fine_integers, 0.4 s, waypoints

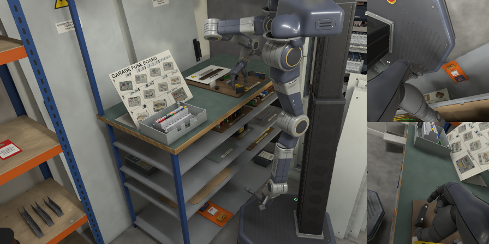R 255 -357 912, -13 17 -98, 81 59 0, 40, tips 15 9 124, 15 84 125, 7 43 74, -10 40 66, -22 39 59. L 171 92 513, 73 -58 -38, 49 6 87, 96, tips 15 12 123, 21 -106 124, 4 -106 125, -13 -107 122, -28 -104 102. Base. Camera 162 1231 1616, 23 -84 -50, -97 -21 -10
25493,-35657,91178,-13364,-26287,-1395,4020,1493,874,12416,1506,8449,12508,657,4339,7382,-1001,4045,6608,-2164,3875,5937,17091,9203,51258,15965,11609,3547,9600,1506,1198,12309,2108,-10568,12423,399,-10622,12529,-1253,-10687,12156,-2814,-10439,10221,0,0,0

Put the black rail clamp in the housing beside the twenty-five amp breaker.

25533,-35605,90514,-13364,-26329,-1460,3835,1501,1102,12448,1507,8214,12507,658,4354,7353,-1007,4069,6578,-2139,3869,5938,17062,9176,51264,15957,11602,3536,9600,1506,1198,12309,2108,-10567,12423,399,-10621,12529,-1253,-10687,12156,-2814,-10439,10221,4,0,2
